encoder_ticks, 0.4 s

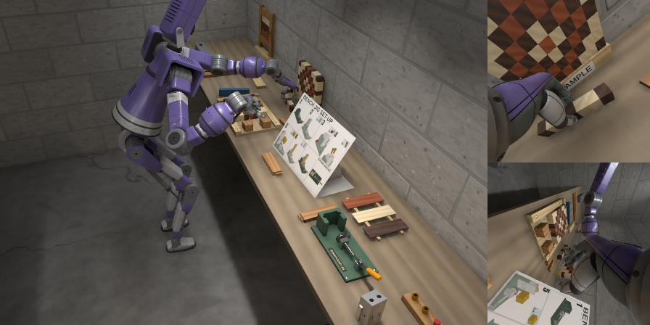R joints 0 52 55 124 108 -75 -100, 392 -368 1025, 79 0 -61, 0 100 0, 43, tips 15 18 124, 24 77 126, 6 76 125, -10 40 66. L joints 91 -2 -46 43 23 -62 27, 717 4 854, 0 0 -100, -99 12 0, 24, tips 15 -26 125, 24 -65 126, 6 -65 126, -10 -40 66. Torso joints 405. Base. Camera -227 -1903 1966, 27 76 -59, 94 -33 0
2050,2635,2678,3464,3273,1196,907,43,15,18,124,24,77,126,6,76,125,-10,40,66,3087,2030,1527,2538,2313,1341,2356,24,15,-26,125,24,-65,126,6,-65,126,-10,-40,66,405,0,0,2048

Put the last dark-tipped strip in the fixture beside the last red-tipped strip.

2050,2635,2678,3464,3273,1195,907,43,15,18,124,24,77,126,6,76,125,-10,40,65,3090,2033,1528,2547,2314,1331,2357,7,16,-42,120,23,-57,123,6,-60,123,-10,-40,63,405,0,0,2048
